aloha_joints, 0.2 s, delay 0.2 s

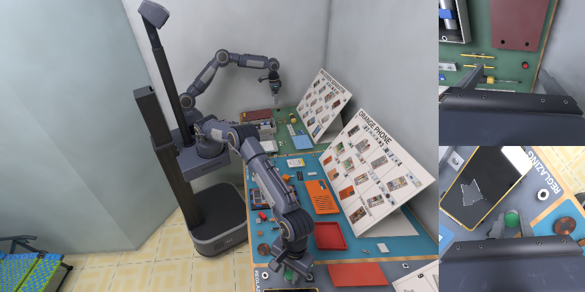R joints 82 53 -17 38 4 66 -114, 53 -833 25, -16 -7 -98, -43 90 0, 27. L joints -13 59 6 55 -25 74 0, 616 73 123, 0 0 -100, 42 91 0, 110. Torso joints 498. Base. Camera -136 -1088 766, 21 79 -57, 91 -37 -19
[-0.224, 1.030, 0.099, 0.960, -0.441, 1.284, 0.003, 1.00, 1.430, 0.917, -0.291, 0.668, 0.075, 1.151, -1.992, 0.24, 0.498, 0.000, 0.000, 0.000]

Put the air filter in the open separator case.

[-0.224, 1.030, 0.099, 0.961, -0.441, 1.284, 0.003, 1.00, 1.426, 0.901, -0.292, 0.674, 0.072, 1.161, -1.992, 0.00, 0.498, 0.000, 0.000, 0.000]
